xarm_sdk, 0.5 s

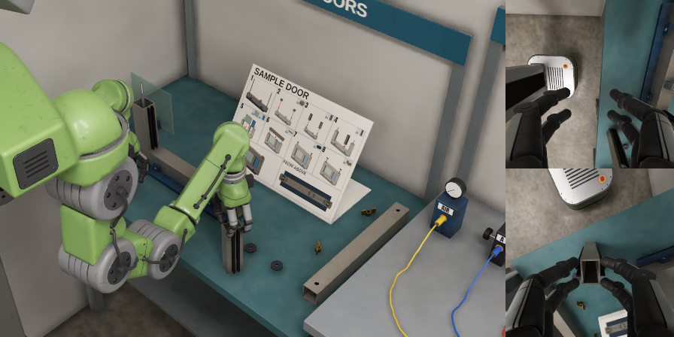R 488 -117 916, -1 0 -100, 37 93 -1, 32, tips 18 -23 146, 18 24 146, -18 24 146, -18 -24 146. L 377 146 962, 0 0 -100, 100 1 0, 57, tips 18 37 146, 18 -37 146, -18 -37 146, -18 36 146. Base. Camera -391 -980 2121, 57 52 -64, 68 -74 1
right.set_servo_cartesian([487.7, -116.8, 915.8, -179.7, -0.3, 158.5])
right.set_gripper_position(214)
right.move_thumb(18.4, -23.4, 146.4)
right.move_index(18.4, 24.4, 146.3)
right.move_middle(-18.4, 24.4, 146.3)
right.move_ring(-18.4, -24.5, 146.2)
left.set_servo_cartesian([376.9, 145.5, 962.0, -179.8, 0.2, 90.3])
left.set_gripper_position(387)
left.move_thumb(18.4, 36.7, 146.5)
left.move_index(18.4, -36.6, 146.4)
left.move_middle(-18.4, -36.7, 146.3)
left.move_ring(-18.4, 36.4, 146.3)
base.move(0.0, 0.0, 0.0)

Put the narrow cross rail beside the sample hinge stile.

right.set_servo_cartesian([487.4, -116.6, 902.2, -180.1, -0.1, 159.1])
right.set_gripper_position(63)
right.move_thumb(18.4, -6.3, 140.1)
right.move_index(18.4, -0.3, 137.7)
right.move_middle(-18.4, 0.1, 137.6)
right.move_ring(-18.4, 0.0, 137.5)
left.set_servo_cartesian([376.6, 145.6, 962.1, -179.8, 0.2, 90.3])
left.set_gripper_position(388)
left.move_thumb(18.4, 36.1, 146.5)
left.move_index(18.4, -36.9, 146.5)
left.move_middle(-18.4, -37.0, 146.4)
left.move_ring(-18.4, 36.7, 146.3)
base.move(0.2, 0.0, 0.0)
